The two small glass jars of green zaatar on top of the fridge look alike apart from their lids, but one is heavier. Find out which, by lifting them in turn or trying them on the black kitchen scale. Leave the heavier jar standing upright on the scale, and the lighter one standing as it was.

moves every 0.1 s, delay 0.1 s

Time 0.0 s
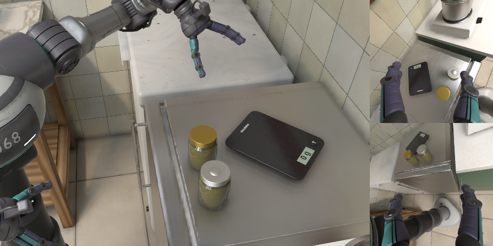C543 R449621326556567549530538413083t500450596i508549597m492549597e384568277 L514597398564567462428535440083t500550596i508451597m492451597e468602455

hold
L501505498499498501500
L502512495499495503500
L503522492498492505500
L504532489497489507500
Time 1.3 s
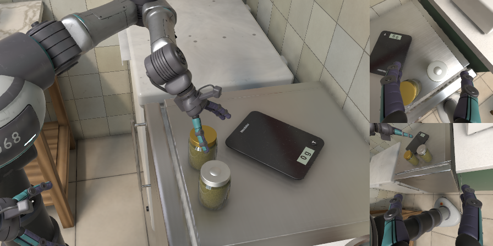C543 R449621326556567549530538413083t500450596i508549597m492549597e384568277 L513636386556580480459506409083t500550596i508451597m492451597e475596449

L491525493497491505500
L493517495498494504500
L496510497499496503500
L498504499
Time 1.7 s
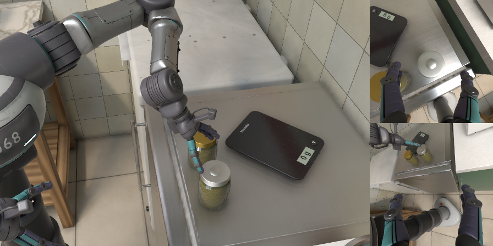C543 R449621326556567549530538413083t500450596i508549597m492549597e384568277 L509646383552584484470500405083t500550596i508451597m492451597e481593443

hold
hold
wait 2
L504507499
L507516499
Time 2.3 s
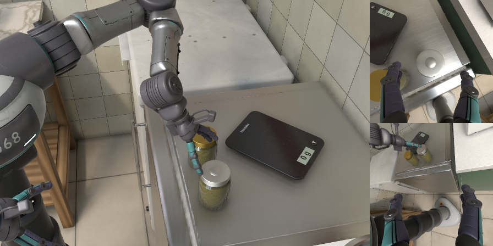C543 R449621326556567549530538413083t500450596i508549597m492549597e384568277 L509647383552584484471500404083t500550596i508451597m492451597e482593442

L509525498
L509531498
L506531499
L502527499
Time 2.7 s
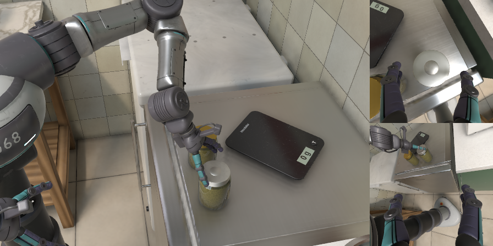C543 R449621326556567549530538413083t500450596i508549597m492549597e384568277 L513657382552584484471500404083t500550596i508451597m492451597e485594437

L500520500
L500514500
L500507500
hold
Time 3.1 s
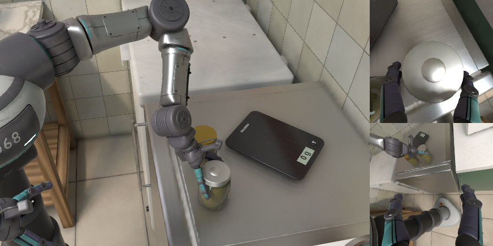C543 R449621326556567549530538413083t500450596i508549597m492549597e384568277 L513666382552584484471500404083t500550596i508451597m492451597e487597433

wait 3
Lt500496500i500504500m500504500
Lt500495500i500505500m500505500
Lt500495500i500505500m500505500
Lt500496500i500504500m500504500
Lt500496500i500504500m500504500
Li500504500m500504500
Lt500497500i500504500m500504500
Lt500497500i500504500m500504500
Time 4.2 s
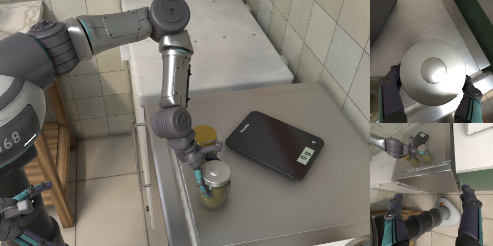C543 R449621326556567549530538413083t500450596i508549597m492549597e384568277 L513667382552584484471500404070t500541596i508460597m492461597e488597433

Li500504500m500504500
Lt500502500i500499500m500504500
Li500499500m500501500
Lt500485501i500512501m500510501
Lt500468497i500525499m500523499
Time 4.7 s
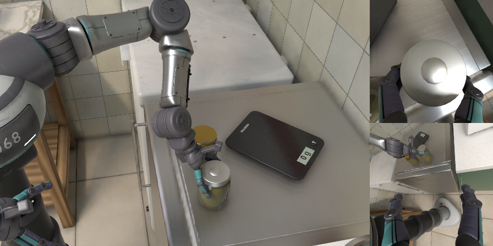C543 R449621326556567549530538413083t500450596i508549597m492549597e384568277 L513667382552584484471500404070t500543596i508460597m492463597e488597433

Lt500458490i500533495m500532495
L500497500i500532495m500532494
L500493501t500459489i500534494m500533493
L500488500t500460489
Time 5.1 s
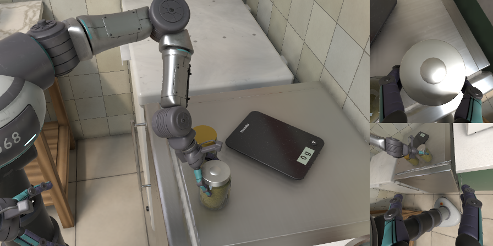C543 R449621326556567549530538413083t500450596i508549597m492549597e384568277 L513666382552584484471500404063t500538597i508463597m492464597e488597433

L499485500
L499486500
L500489500
L500493500
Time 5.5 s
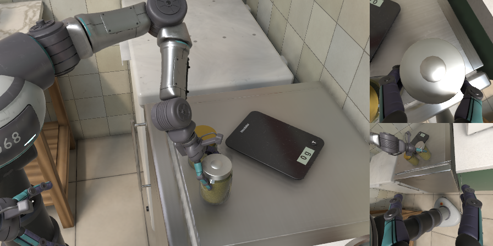C543 R449621326556567549530538413083t500450596i508549597m492549597e384568277 L513661382552584484471500404063t500538596i508463597m492465597e486595435

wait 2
L499499500
hold
L499502500
L500509500
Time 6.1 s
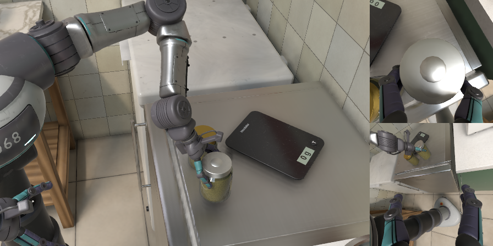C543 R449621326556567549530538413083t500450596i508549597m492549597e384568277 L513660382552584484471500404063t500538596i508463597m492465597e486594436

L500512500
L499511500
L499507500
hold
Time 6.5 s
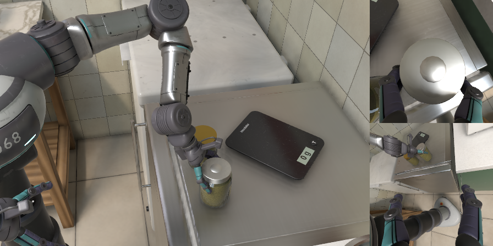C543 R449621326556567549530538413083t500450596i508549597m492549597e384568277 L513665382552584484471500404063t500538596i508463597m492465597e487596434

hold
hold
L500502500
L500505500
hold
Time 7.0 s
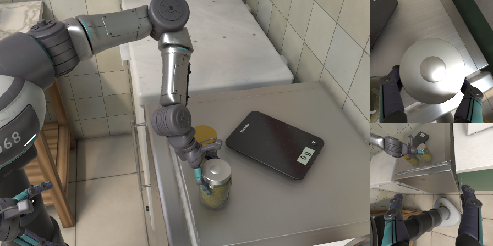C543 R449621326556567549530538413083t500450596i508549597m492549597e384568277 L513666382552584484471500404063t500538596i508463597m492465597e487597433

hold
hold
L500501501t500468495i500526497m500525497
Lt500489500i500509500m500509500
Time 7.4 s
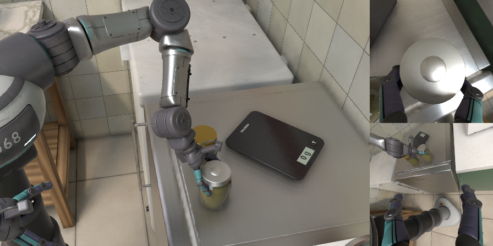C543 R449621326556567549530538413083t500450596i508549597m492549597e384568277 L513667382552584484471500404063t500538596i508463597m492465597e488597433

Lt500501500i500499500m500499500
hold
Li500499500m500499500
Lt500499500i500499500
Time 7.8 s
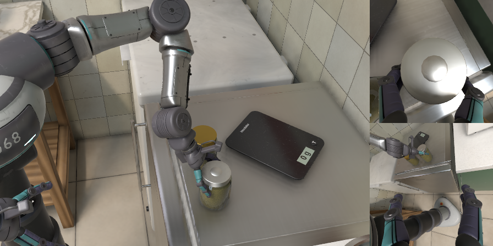C543 R449621326556567549530538413083t500450596i508549597m492549597e384568277 L513667382552584484471500404067t500541596i508461597m492463597e488597433

Lt500502500i500497500m500497500
Lt500507499i500494500m500494500
Lt500510499i500491500m500490500
Lt500509500m500490500
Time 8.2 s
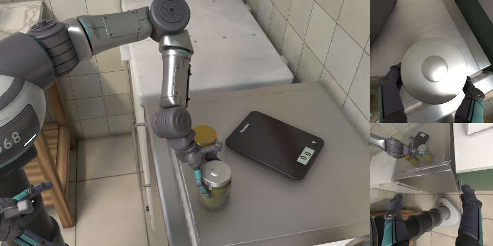C543 R449621326556567549530538413083t500450596i508549597m492549597e384568277 L513667382552584484471500404075t500544595i508457597m492459597e488597433

Lt500504501
hold
hold
hold
L499490500e497499506
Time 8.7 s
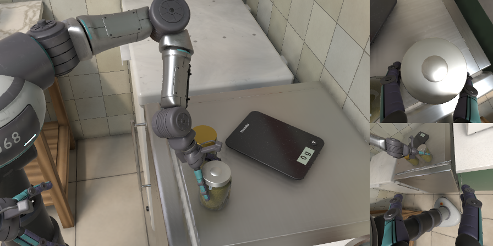C543 R449621326556567549530538413083t500450596i508549597m492549597e384568277 L513667382552584484471500404083t500551596i508451597m492451597e488597433

L498478500
L496465502
L495458506
L493462519500502500500
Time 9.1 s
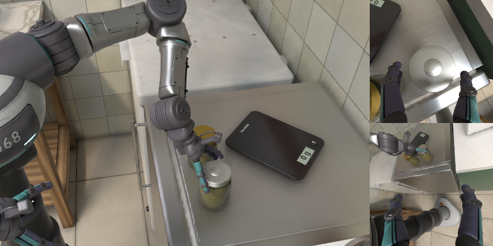C543 R449621326556567549530538413083t500450596i508549597m492549597e384568277 L512658382552584484471500404083t500550596i508451597m492451597e485595437

L490473534500505500500
L487487543500507500500
L487498546500508499500
L489502542500507499500
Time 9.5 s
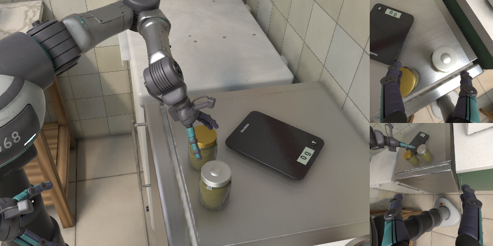C543 R449621326556567549530538413083t500450596i508549597m492549597e384568277 L508646395551584481465500406083t500550596i508451597m492451597e468604455

L492502536501506500500
L494501526501504500500
L496501517500503500500
L498501509
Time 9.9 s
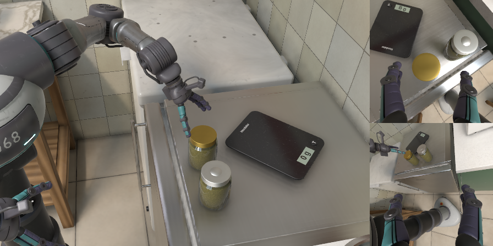C543 R449621326556567549530538413083t500450596i508549597m492549597e384568277 L504647410549584477457500410083t500550596i508451597m492451597e447616462

L500500504
L500500501
hold
hold
L503507499
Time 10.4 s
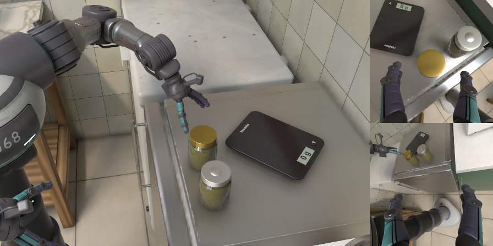C543 R449621326556567549530538413083t500450596i508549597m492549597e384568277 L504647412549584476455500410083t500550596i508451597m492451597e444617462

L506515497
L508524496
L508530496
L505530498
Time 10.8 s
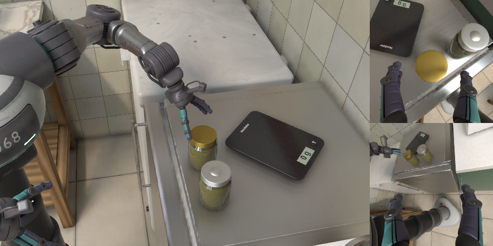C543 R449621326556567549530538413083t500450596i508549597m492549597e384568277 L506654411549584476455500410083t500550596i508451597m492451597e446616462

L501526499
L500520500
L500513500
L500507500500501500500
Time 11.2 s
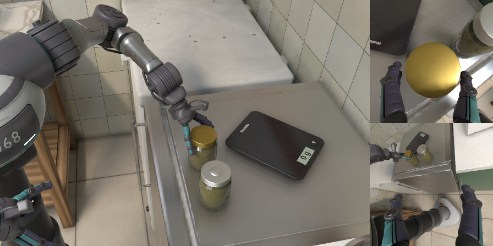C543 R449621326556567549530538413083t500450596i508549597m492549597e384568277 L507665411549584476455500411083t500550596i508451597m492451597e449617461

hold
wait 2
Lt500496500i500503500m500504500
Lt500495500i500505500m500505500
hold
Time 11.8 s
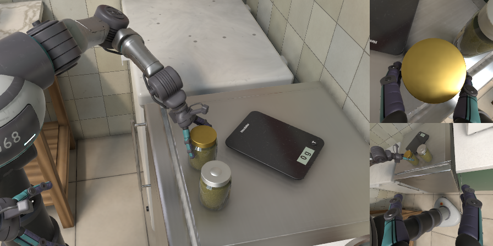C543 R449621326556567549530538413083t500450596i508549597m492549597e384568277 L507667411549584475455500411083t500548597i508453597m492453597e449617461

Lt500496500i500504500m500504500
Lt500496500i500504500m500504500
Li500504500m500504500
Lt500497500i500504500m500504500
Lt500497500i500504500m500504500
Li500504500m500504500
Lt500499500i500504500m500504500
Lt500502500i500499500m500504500
Li500499500m500504500
Lt500491501i500506501m500505501
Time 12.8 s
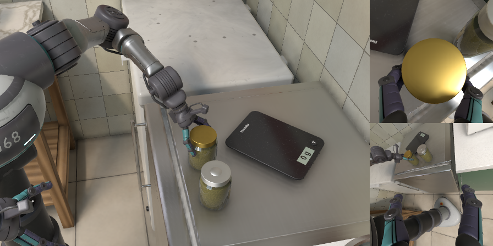C543 R449621326556567549530538413083t500450596i508549597m492549597e384568277 L507667411549584475455500411067t500542597i508462597m492464597e449617461

Lt500474499i500519500m500518500
Lt500460492i500530496m500529496
Lt500459490i500532494m500532494
L500497500t500460489i500534493m500533493
L500492500m500534493
L500488500
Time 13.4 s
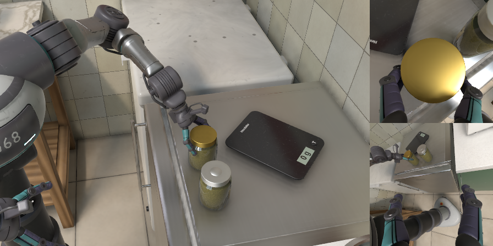C543 R449621326556567549530538413083t500450596i508549597m492549597e384568277 L507667411549584475455500411062t500538596i508463597m492465597e449617461

L500485500
L499485500
L500488500
L500492500
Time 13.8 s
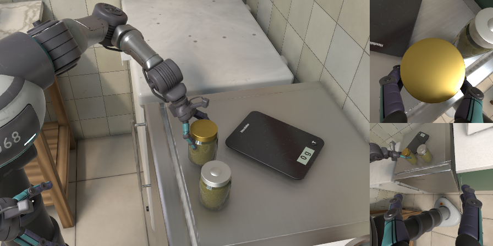C543 R449621326556567549530538413083t500450596i508549597m492549597e384568277 L507661411548584475455500411062t500538596i508463597m492465597e449616461

hold
hold
hold
L506492502
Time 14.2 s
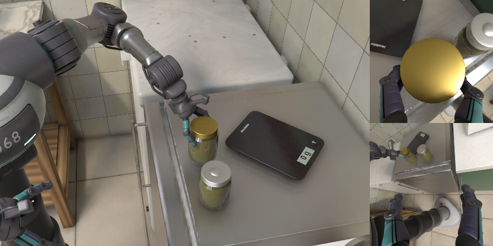C543 R449621326556567549530538413083t500450596i508549597m492549597e384568277 L507660411549584475455500411062t500538596i508463597m492465597e448616461

L514485505500499500500
L521485507500495500500
L526489509500490500500
L531493511500486499500
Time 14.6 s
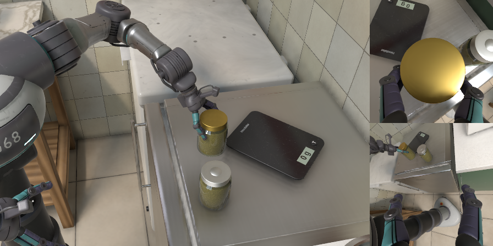C543 R449621326556567549530538413083t500450596i508549597m492549597e384568277 L514655413549584478459500409062t500538596i508463597m492465597e452614461

L534496512500483499500
L537498512500482500500
L538499513500482500500
L539499514500482500500
